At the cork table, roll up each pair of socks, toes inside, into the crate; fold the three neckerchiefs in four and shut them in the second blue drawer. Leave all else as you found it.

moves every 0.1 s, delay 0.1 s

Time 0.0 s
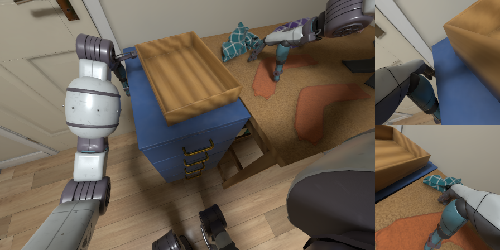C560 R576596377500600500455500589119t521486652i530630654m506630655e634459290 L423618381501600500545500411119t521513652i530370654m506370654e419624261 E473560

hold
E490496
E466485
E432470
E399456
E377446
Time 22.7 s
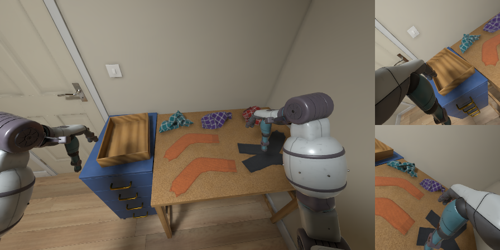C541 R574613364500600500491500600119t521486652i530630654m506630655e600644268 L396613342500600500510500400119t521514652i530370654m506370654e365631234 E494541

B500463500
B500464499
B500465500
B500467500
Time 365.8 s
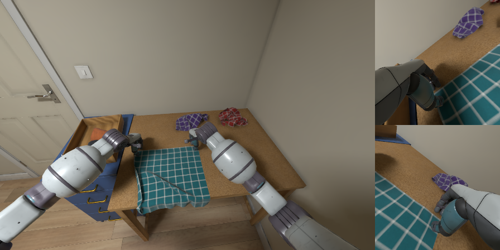C541 R508671400499600502478498598028t521534653i530582654m506582654e586641286 L423671391500600502498502400027t521466653i530418654m506418654e363616264 E494541

Lt500501500
Rt500500501
hold
R500503500 L500503501
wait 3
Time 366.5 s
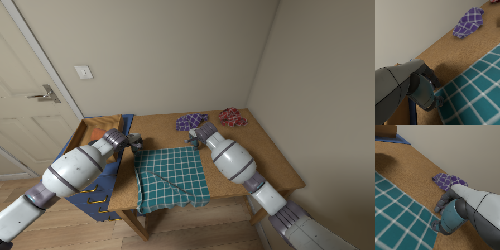C541 R507671400499600502478498598026t521535653i530582654m506582654e586641286 L423671391500600502498502400027t521466653i530418654m506418654e363616264 E494541

Rt500498500
hold
R500503501t500501500i500498500m500498500 Lt500498500i500503500m500503500
Rt501504499i500499500m500499500 Lt500497500i500502500m500501500
Rt501509498i500496499m500498499 Lt501490498i500506499m500503499
Rt501514497i500493498m500497499 Lt502483496i500510497m500505498
R500503501t502516496i500492498m500496499
Rt502518494i500490497m501495498 Lt501484495i500509497m500505498
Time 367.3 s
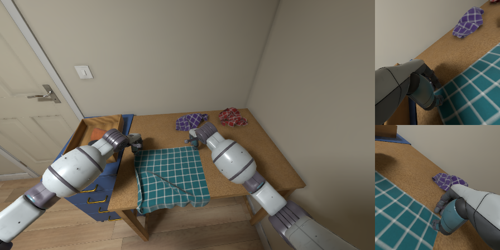C541 R508671400499600502478498598018t522541652i530578653m506580653e586641286 L423671391500600502498502400016t522459652i530424653m506421653e363617264 E494541

Rt501513496m500495499 Lt500493498i500504499m500503500
R500501500t500502500i500498500m500498500 L500501500t500498499i500501500
R500502500t499496502i500502501m500500501 L500502499t500502501i500499501
R500504500t499495502 L500503499t500503502i500499501
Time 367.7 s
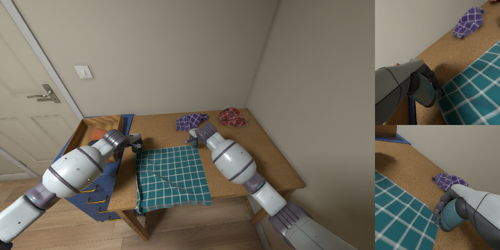C541 R508672400499600502478498598000t523555648i530571652m506574652e586641286 L423671391500600502498502400000t523447649i530431651m506426652e363617264 E494541

R500504500t499494502i500502501 L500504500t499505503i500498502m500500501
R500505500t499494502i500503501m500501501 Lt499506503i500497502m500499501
Rt499493503i500504502m500502502 L500505500t499506502m500500501
Rt499493503
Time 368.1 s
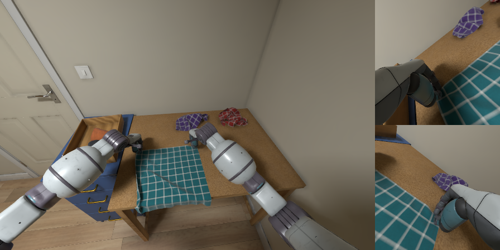C541 R507672400499600503478497597001t522551650i530571652m506575653e586641286 L423672391500600502498502400000t523449650i530430653m506426653e363617264 E494541

Rt500496502i500502501m500501501 L500505500t499507502
R501505500t500498501i500499500m500499500 Lt499508503i500496502
R501504500t500503499i500497499m500498499 L500504500t499508503i500495502m500498501
Rt501507498i500494498m500497499 Lt499503502i500498501m500500501
Lt500498500i500502500m500502500
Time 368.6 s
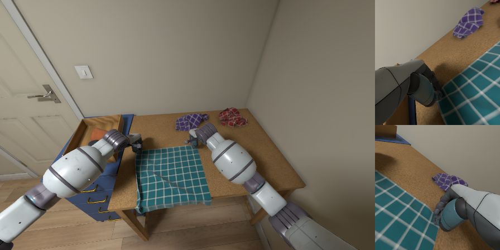C541 R507672400499600503478497597001t522551650i530571653m506574653e586641286 L423671391500600502498502400002t522450651i530430653m506426654e363617264 E494541

Ri500496499m500498500 L499504499t500496499i500503499m500504499
R500503501t501511496i500493498m500496499 Lt501491497i500507498m500506498
Rt501512495i500492498 L500503500
Rt501514494i500491497m500495498 Lt501487495i500511496m500505498
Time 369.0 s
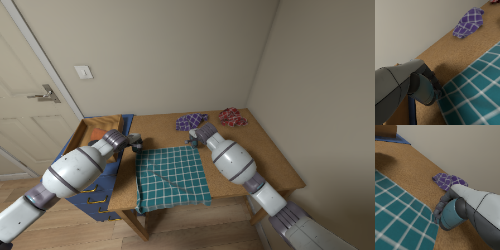C541 R508672400499600503478497597000t523555650i530568652m506571653e586641286 L423671391500600503498503400000t522446650i530431653m506430653e363617264 E494541

Rt502514494m500495498 L500503499t502486494i499512495m500505498
Ri499490496 Lt502486494
Rt502514494 L500504499i499513495
hold
hold
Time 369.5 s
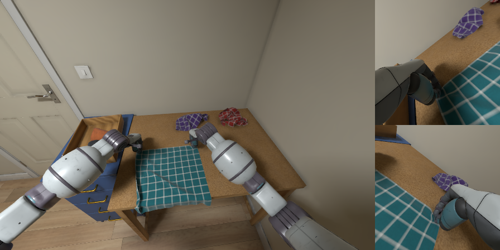C541 R507672400499600503478497597000t522555650i529568652m506570652e586641286 L423671391501600503498503400000t521443649i529432653m506434651e363617264 E494541

Rt502514494 Lt503486494m501502499
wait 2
R500499502499500500500 L499499502499500501500
R500495504 L499495504
R500492508499500499500 L499493508499500501500
R499493510m500497499 L499493510
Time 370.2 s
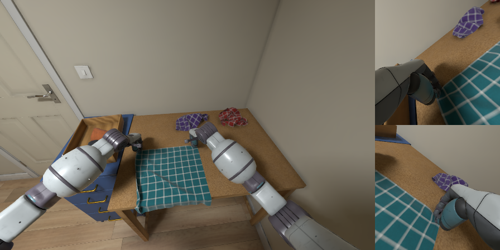C541 R508671400499600502478498598000t521556649i529568652m506569652e586641286 L423670391500600502498502400000t521443649i529432653m507434651e363617264 E494541

R499496511 L500496511
R500499511t503514495 L500499511
R501499510t501489504i501506502m500506503 L500500510t501508504i501499501m499497503
Rt501493504i501503502m500502503 Lt501506504i501501501m499499503
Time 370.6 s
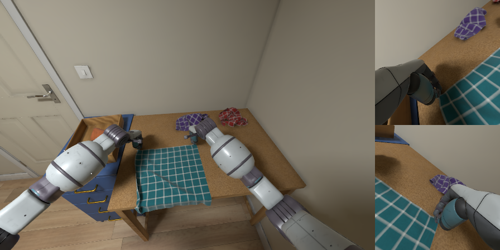C541 R508669405500600501478499597000t521556649i529568652m506567651e584639290 L423669396499600501498501400000t521443649i529432653m507434651e365616268 E494541

R500501501t501496503i500501502m500500503 Li500502501m499500503
Ri500498501 Lt500501501i500504500m500503500
R500499500t500496500i500499500m500501500 L500499500t500505500i500499500m500497500
R500496500 L500496500i500498500
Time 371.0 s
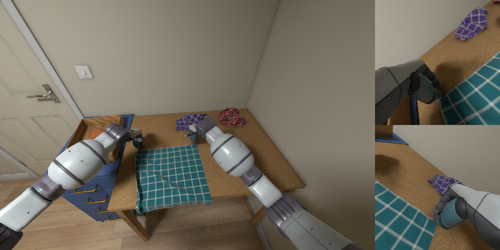C541 R508669406500600501478499597000t521551653i530571655m506568655e584638291 L423668397499600501498501400000t521449653i530432655m506434655e366616269 E494541

R500494500t500496500i500499500m500502500 L500494500t500502500i500499500m500498500
R500492500t500495500i500503500m500504500 L500492500t500504500i500497500m500497500
R500493499t500497500i500502500m500502500 L500493500
R500495498t500494500i500506500m500505500 L500495498500500499500t500506500i500494500m500494500
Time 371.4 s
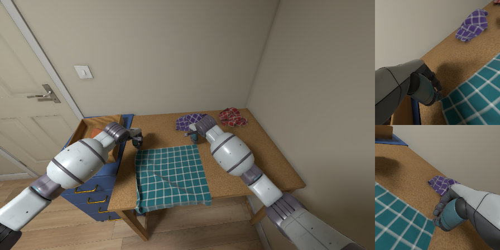C541 R508666406500600502478499598004t521546653i530570655m506571654e584638292 L423666397499600501498501400002t521453653i530431655m506431654e365615269 E494541

R500499496t500498500i500502500m500502500 L501499494t500502500i500498500m500498500
R500501492t500496500i500505500m500504500 L502501489t500504500i500496500m500496500
R500501488t500498500i500502500m500502500 L503501485t500502500m500498500
R500501485t500495500i500505500m500505500 L503501482t500505500i500495500m500495500
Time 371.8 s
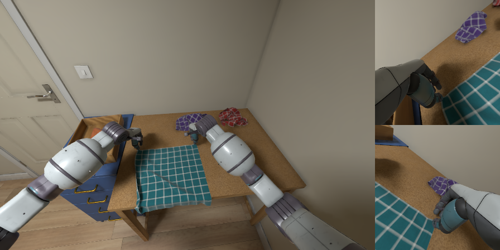C541 R508665404500600502478499597013t521541653i530575654m506575654e584638291 L424665395500600501498501400011t521457653i530427655m506426654e364615268 E494541

R500501484t500498500i500502500m500502500 L503500481t500502500i500498500m500498500
R500501485t500495500i500504500m500505500 L503502481t501505500i500496500m500496500
R500502488499500500500t500498500i500502500m500502500 L503502484t501502500i500498500m500498500
R500503492t500495500i500505500m500505500 L502503489499500500500t500505500i500495500m500495500
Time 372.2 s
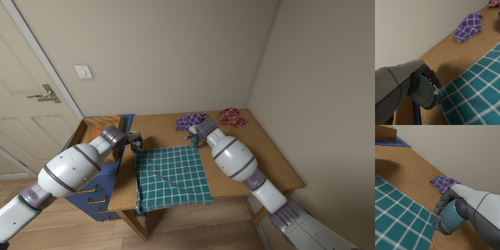C541 R508665399500600502478498598021t521538653i530579654m506579654e586640287 L425665388500600502498502400018t521461653i530423654m506422654e361616263 E494541

R500504496t501493500i500507500m500507500 L501504495t500507500i500493500m500493500
R500508498t501492500i500507500m500507500 L501508499t500509500i500491500m500492500
R500513499i500505500 L501512499
R500513500 L500512499
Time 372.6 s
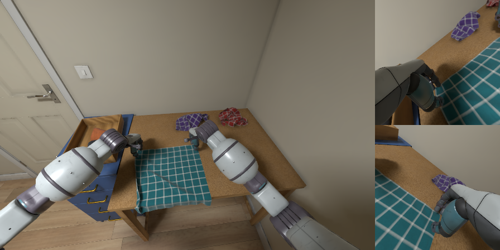C541 R508667396500600501478499598035t521530653i530586654m506586654e587641285 L425667385500600501498501400033t521469653i530415654m506415654e361616261 E494541

R500509500 L499509500
R500504500 L500505500
hold
L500501500
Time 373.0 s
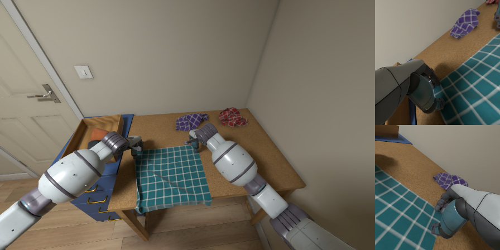C541 R508671396500600501478499598040t522528653i530588654m506588654e587642284 L425670385500600501498501400040t521472653i530412655m505412654e362617260 E494541

hold
hold
hold
R500501500
R500503500 L500502500
